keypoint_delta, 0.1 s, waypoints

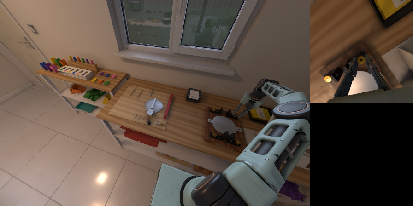R 639 654 465, 0 100 0, 77 0 -64, 27. Base. Camera 729, 0 75 66, 100 0 0

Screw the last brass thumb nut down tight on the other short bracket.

R500509500506500496495500505 B500500500
